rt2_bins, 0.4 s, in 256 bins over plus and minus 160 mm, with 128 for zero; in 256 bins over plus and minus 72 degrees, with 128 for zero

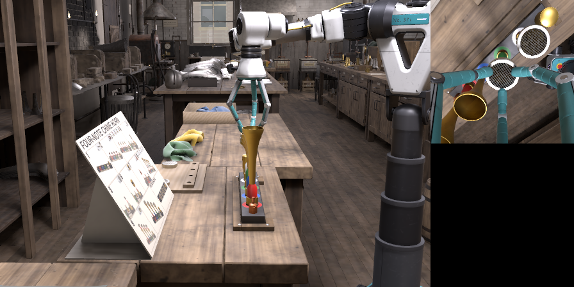R 522 -259 213, 0 0 -100, -85 53 0, 33, tips 0 -23 200, 19 11 199, -20 12 199. Base. Camera 1578 600 471, -71 -67 -22, -69 73 -1

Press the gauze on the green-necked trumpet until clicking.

0 128 128 119 128 128 128 206 128 124 130 135 131 130 121 132 130 128 128 128
